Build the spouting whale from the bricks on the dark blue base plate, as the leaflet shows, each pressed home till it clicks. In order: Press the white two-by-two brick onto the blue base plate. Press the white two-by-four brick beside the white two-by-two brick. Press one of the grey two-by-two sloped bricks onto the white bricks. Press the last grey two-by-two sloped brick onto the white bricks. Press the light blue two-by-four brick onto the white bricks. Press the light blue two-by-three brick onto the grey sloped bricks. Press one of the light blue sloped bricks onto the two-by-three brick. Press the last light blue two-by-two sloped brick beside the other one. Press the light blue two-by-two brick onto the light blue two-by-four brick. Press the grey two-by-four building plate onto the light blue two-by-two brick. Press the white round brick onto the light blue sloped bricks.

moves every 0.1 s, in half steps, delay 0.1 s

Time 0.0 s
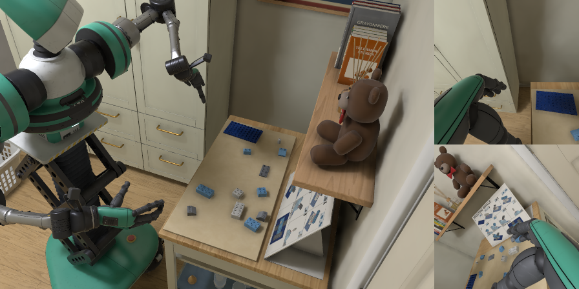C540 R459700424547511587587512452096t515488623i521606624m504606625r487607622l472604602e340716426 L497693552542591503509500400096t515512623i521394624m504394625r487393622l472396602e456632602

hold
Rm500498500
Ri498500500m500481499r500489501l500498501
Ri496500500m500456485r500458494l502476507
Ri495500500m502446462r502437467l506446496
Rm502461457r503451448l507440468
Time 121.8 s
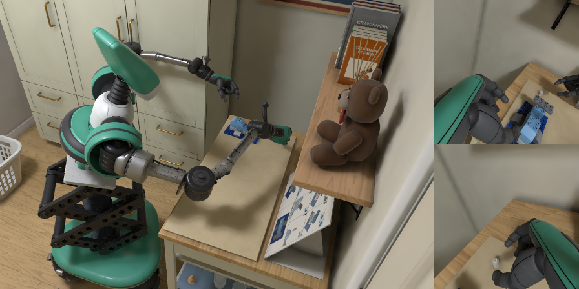C540 R581747552505570571600500493030t515516624i515577625m506544574r490540566l479539559e496726457 L529732603537557426411500455028t515483624i515424625m507456574r490460566l479461560e409710657

R511528501507496499500t500505499i500495499
R500512504t500501500i500501500
hold
hold
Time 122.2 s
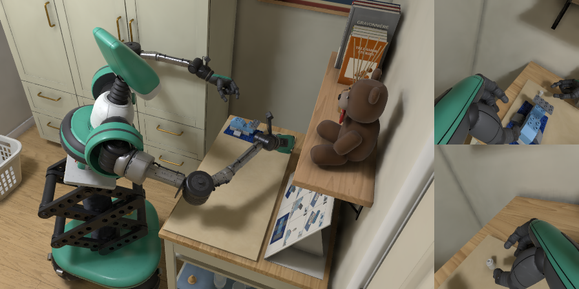C540 R583752552503567574600500496024t515519624i515574625m506544574r490540566l479539559e496728458 L529732603537557426411500455028t515483624i515424625m507456574r490460566l479461560e409710657

Rt500499500
R501502503t500503500i500497500
R501514516t500505500i500495500
R502526530i500495500
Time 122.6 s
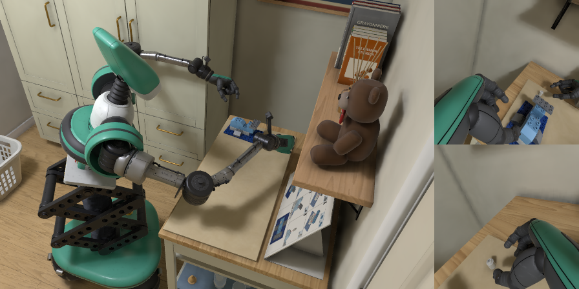C540 R583753553503567574600501496022t515521624i515572625m506544574r490540566l479539559e496728459 L529732603537557426411500455028t515483624i515424625m507456574r490460566l479461560e409710657

R501532537t500504500i500495500
R501528532t500504500i500495500
R502522523t500504500i500495500
R501512516t500504500i500495500
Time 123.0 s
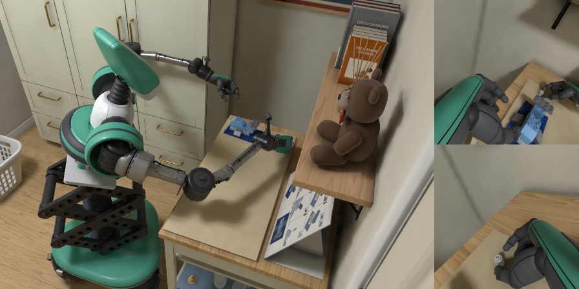C540 R584759560503567574600501496014t515526624i516566626m506544574r490540566l479539559e497731465 L529732603537557426411500455028t515483624i515424625m507456574r490460566l479461560e409710657

R498506508t500504500i500495500
Rt500504500i500495500
Rt499504500i500494500
R501498498t499504500i500494500
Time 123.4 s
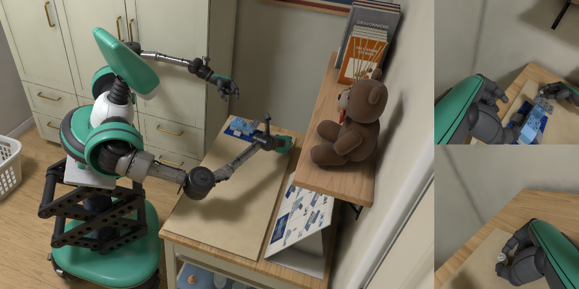C540 R584760561503567574600500496006t515531625i516560626m506544574r490540566l479539559e497731466 L529732603537557426411500455028t515483624i515424625m507456574r490460566l479461560e409710657

Rt500505500i501494500
Rt501505498i501495498
Rt501511496i502489495m500500498r500500498l500501498
Rt502517494i503483493m500500497r500500497l501500497
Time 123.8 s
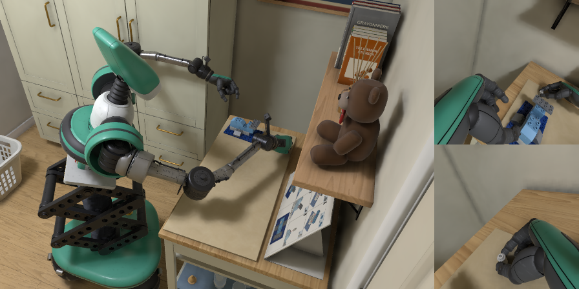C540 R584760561503567574600500496004t515532624i516558625m506544574r490540565l479539559e497731466 L529732603537557426411500455028t515483624i515424625m507456574r490460566l479461560e409710657

R498496499t502517494m500500497r500500497l501501497
R496480500m500500497r500500497l501501498
R489460503500502500500m500500497r500500497l500500498e505480489
R466434514500504500500m500500497r500500497l500500498
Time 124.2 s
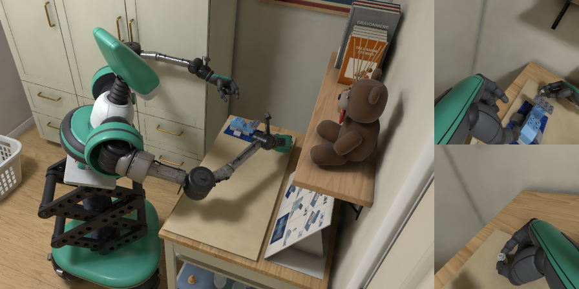C540 R583756561503567574600500495003t515533624i517558626m506544569r490540561l479540555e497729465 L529732603537557426411500455028t515483624i515424625m507456574r490460566l479461560e409710657

R440420521500506500500i502483493m500500497r500500497l500500498
R421416527502508501500
R412426531502508501500t502516495m500500497r500501498l500501498
R407438536503508499500e501486494
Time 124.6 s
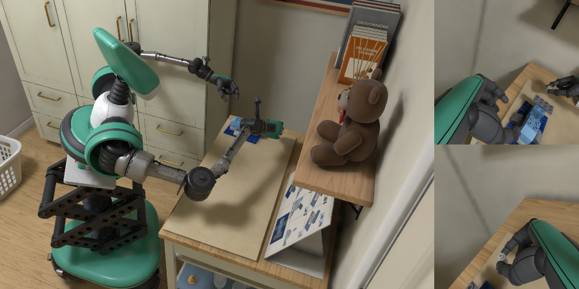C540 R568740566508566574599500489003t515533624i516557625m506544566r490540558l479540553e497726461 L529732603537557426410500455028t515483624i515424625m507456574r490460566l479461560e409710657

R405450536503508499500m500500497r500501498l500501498e504488502
R400466536502510501500e503496511
R399486538502510501500e503506520
R401510539502510501500i503484494m500501499r499502499l500501500e501516525
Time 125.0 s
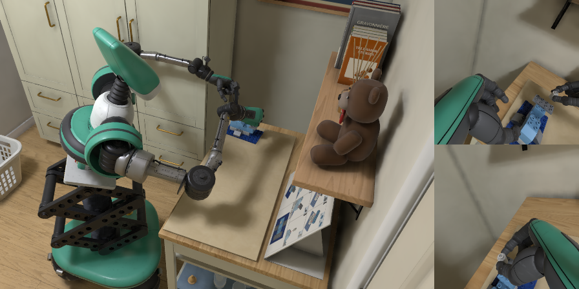C540 R548732574514565575598500482003t515532624i516557625m506544564r490541557l478541551e498725462 L529732603537557426410500455028t515483624i515424625m507456574r490460566l479461560e409710657

R409534537502508501500e498526526
R441544523e496526516
R475540510500502500500
R495526502
